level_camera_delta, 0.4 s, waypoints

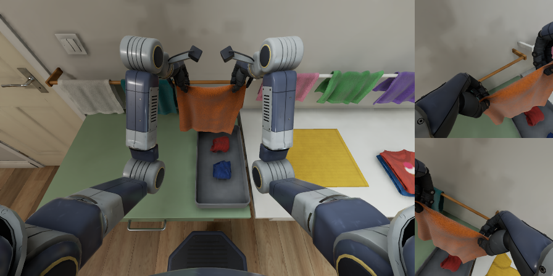R 93 380 474, -20 98 9, -1 -9 100, 2, tips 16 39 123, 21 56 125, 5 56 124, -12 59 120, -28 53 109. L -75 379 473, 21 97 9, 0 9 -100, 1, tips 15 -39 123, 22 -55 125, 4 -55 124, -12 -58 120, -27 -52 108. Base. Head 0 55. Camera 1559, 0 82 57, 100 0 0

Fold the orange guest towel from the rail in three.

R500500500500500500498t502519492i500490496m500496498r500500500l500500499 L500500500500500500499t502481492i498512495m500505498r500500500l500500500 B500500500
